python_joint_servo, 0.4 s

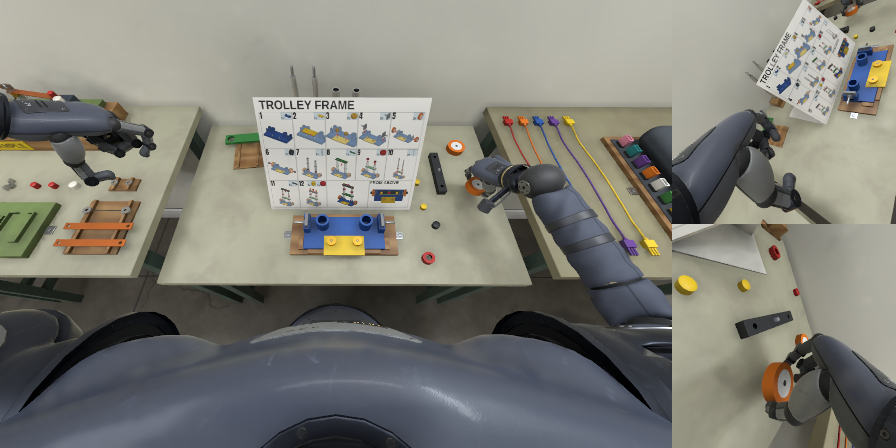R joints 3 53 -9 103 40 -51 -15, 530 -422 49, 21 -33 -92, 89 46 3, 33, tips 15 13 125, 15 79 125, 6 45 63, -10 41 56, -22 42 51. L joints 57 103 -47 127 112 -59 -16, 380 349 302, 0 0 -100, -76 64 0, 31, tips 16 -15 107, 16 -78 107, 6 -44 74, -10 -40 66, -21 -39 60. Torso joints 642. Base. Head 0 63. Camera 113 0 613, 45 0 -89, 0 -100 0
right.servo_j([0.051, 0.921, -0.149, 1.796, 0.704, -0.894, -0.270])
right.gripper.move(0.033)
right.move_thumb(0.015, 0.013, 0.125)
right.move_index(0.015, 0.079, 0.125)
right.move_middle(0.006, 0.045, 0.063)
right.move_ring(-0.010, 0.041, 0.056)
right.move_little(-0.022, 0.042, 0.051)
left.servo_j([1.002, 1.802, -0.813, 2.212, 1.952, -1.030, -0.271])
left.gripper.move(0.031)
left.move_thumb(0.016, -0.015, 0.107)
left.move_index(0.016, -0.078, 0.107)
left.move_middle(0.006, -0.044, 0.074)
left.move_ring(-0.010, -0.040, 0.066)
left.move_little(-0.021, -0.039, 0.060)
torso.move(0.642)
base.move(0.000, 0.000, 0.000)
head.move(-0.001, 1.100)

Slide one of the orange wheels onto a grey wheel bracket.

right.servo_j([-0.001, 0.911, -0.066, 1.872, 0.905, -0.960, -0.147])
right.gripper.move(0.018)
right.move_thumb(0.017, 0.035, 0.121)
right.move_index(0.017, 0.057, 0.121)
right.move_middle(0.006, 0.045, 0.062)
right.move_ring(-0.010, 0.043, 0.056)
right.move_little(-0.021, 0.041, 0.051)
left.servo_j([1.002, 1.803, -0.813, 2.213, 1.953, -1.030, -0.272])
